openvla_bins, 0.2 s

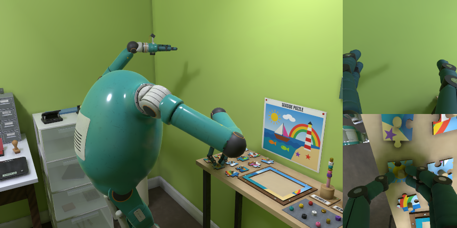R 223 231 1387, 3 96 28, 91 -14 38, 17, tips 0 -17 146, 12 17 147, -12 17 147. L 1 -398 1753, 97 -3 26, 26 24 -94, 126, tips 0 75 145, 12 -74 147, -12 -74 147. Base. Camera 650, -3 -96 -28

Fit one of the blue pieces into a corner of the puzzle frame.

128 129 128 128 128 128 28 128 130 128 128 126 128 128 126 128 128 128 128 128 128 128 255 128 128 128 128 128 128 128 128 128 128 128 128
